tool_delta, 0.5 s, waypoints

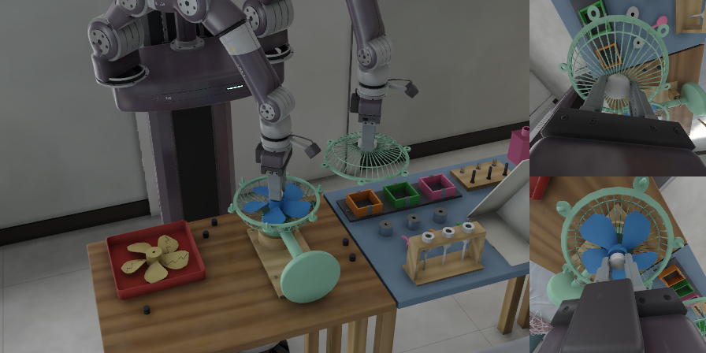R 4 899 1263, 0 100 0, 27 0 96, 26. L 221 825 1354, -1 100 1, -20 0 -98, 42. Base. Camera 1792, -2 56 83, 100 3 0

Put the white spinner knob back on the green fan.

R500501501500500446512 L500500500500500500490 B500500500
